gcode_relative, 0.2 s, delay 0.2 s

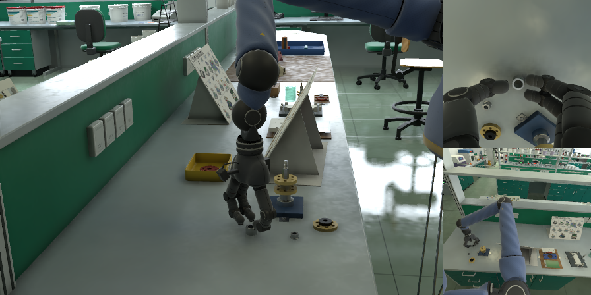R 695 98 23, -1 0 -100, 39 -92 -1, 27, tips 0 -26 159, 15 24 160, -15 24 160. Camera 898 1280 590, -11 -95 -30, -99 12 -3

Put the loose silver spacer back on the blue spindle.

G91 G1 X-0.5 Y0.0 Z-3.9 A0.0 B0.0 C0.0 S26.9
